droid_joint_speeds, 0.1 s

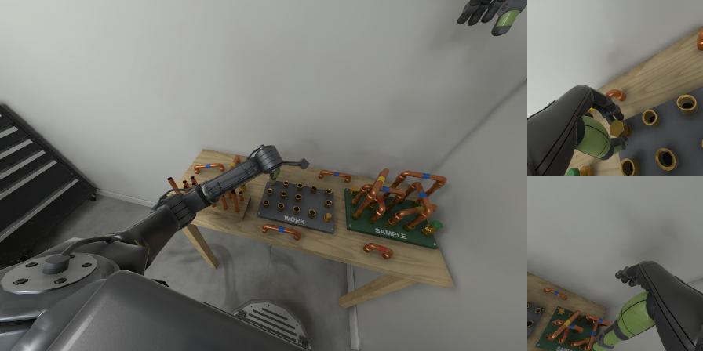R joints 129 26 -82 60 -94 99 -144, 552 -182 522, 0 0 -100, 100 -4 0, 96, tips 15 -12 123, 21 106 124, 4 106 125, -13 107 122, -28 104 102. L joints 43 24 -47 98 15 -92 57, 551 138 35, 0 0 -100, -97 -24 0, 23, tips 15 -27 125, 24 -64 125, 6 -65 125, -10 -40 66, -21 -39 59. Torso joints 457. Base. Camera 100 25 559, 64 22 -74, 32 -95 0

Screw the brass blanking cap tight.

[0.00, 0.00, 0.00, -0.01, 0.00, 0.00, -0.01, 0.00, 0.000, 0.000, 0.000, 0.000, 0.000, 0.000, 0.000, 0.000, 0.000, 0.000, 0.000, 0.000, 0.000, 0.000, 0.000, 0.07, 0.47, 0.02, -0.07, 1.23, 1.07, -1.78, 0.96, 0.007, -0.062, -0.032, -0.006, 0.035, -0.016, -0.005, 0.032, -0.019, 0.000, 0.000, -0.010, 0.005, 0.000, -0.011, 0.000, 0.000, 0.000, 0.00]
